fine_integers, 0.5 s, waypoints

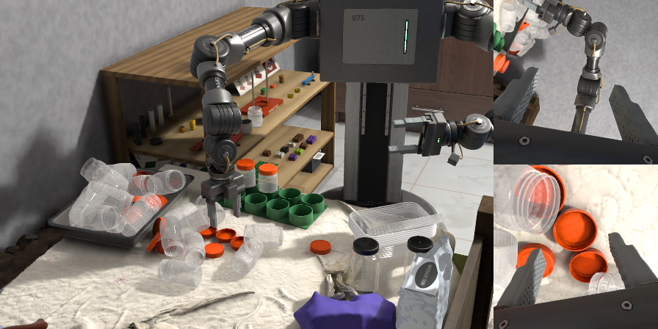R 597 -386 67, 0 0 -100, -76 65 0, 67. L 468 55 268, 26 -97 0, 26 7 96, 76. Base. Camera 1983 2 923, -88 -20 -44, -20 98 -5
59710,-38601,6661,13095,-28551,-48,6730,46829,5454,26757,15154,4121,-109,7591,0,0,0

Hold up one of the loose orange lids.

59681,-38706,5700,13113,-28569,-65,6730,46812,5387,26772,15174,4103,-86,7591,6,0,-2
